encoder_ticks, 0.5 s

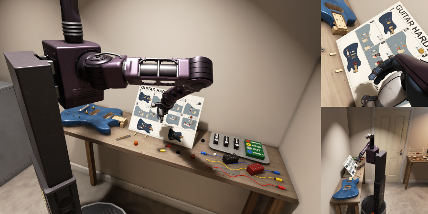R joints 102 49 -138 120 50 -18 34, 411 -111 170, 0 0 -100, 50 87 0, 29, tips 13 19 104, 20 60 106, 5 60 105, -8 34 55, -18 32 50. Torso joints 839. Base. Camera -192 -709 657, 63 64 -44, 73 -68 7
3206,2610,474,3415,2619,1848,2435,29,13,19,104,20,60,106,5,60,105,-8,34,55,-18,32,50,839,0,0,2048

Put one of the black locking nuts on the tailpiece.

3206,2610,475,3416,2618,1846,2435,29,13,19,104,20,60,106,5,60,105,-8,34,55,-18,32,50,839,4,-12,1949
